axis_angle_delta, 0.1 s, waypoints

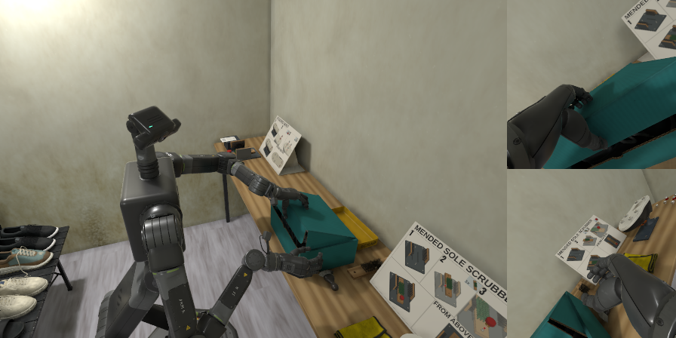R 495 -252 1007, 88 43 -20, 44 -90 0, 31, tips 15 24 125, 21 70 126, 4 69 125, -13 70 122, -27 72 109. L 548 2 995, 31 -1 -95, -95 2 -31, 83, tips 15 3 125, 21 -95 126, 4 -96 126, -12 -93 122, -27 -92 108. Base. Camera 76 -922 1762, 26 84 -48, 95 -30 -2

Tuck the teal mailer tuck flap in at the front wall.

right position: 0.0 -0.1 -0.1; rotation: -0.61 0.79 -0.08 0.5; thumb: 0.1 0.0 -0.1; index: 0.1 -0.1 0.0; middle: 0.0 0.0 0.0; ring: 0.0 -0.1 0.0; little: 0.0 0.0 0.0
left position: 0.4 0.1 -0.3; rotation: 0.21 0.97 0.11 1.0; gripper: 6.8; thumb: -0.1 -0.8 0.1; index: -0.1 0.2 0.1; middle: 0.0 0.1 0.0; ring: 0.0 0.1 0.0; little: 0.0 -0.2 0.0
base: 0.0 0.0 0.0
